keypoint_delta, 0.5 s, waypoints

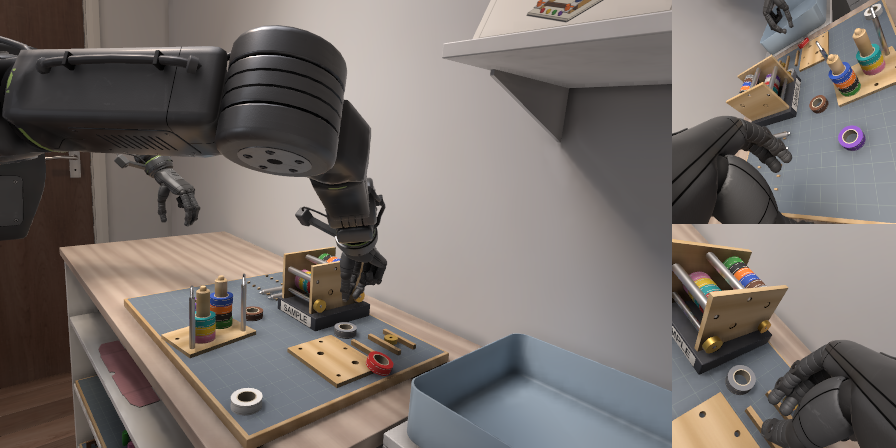R 39 264 727, -15 99 8, 50 0 86, 11, tips 13 28 105, 20 52 105, 5 51 105, -8 34 55, -18 32 50. L -358 211 1009, 0 100 0, -96 0 27, 53, tips 12 -6 104, 20 -72 105, 6 -72 105, -8 -34 56, -18 -33 50. Base. Camera 401, 1 20 98, 100 -6 0

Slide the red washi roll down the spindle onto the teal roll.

R507501495488499492502499512t500492500i500508500m500508500r500500500l500500500 L500500500504500499495500501t500500500i500500500m500500500r500500500l500500500 B500500500
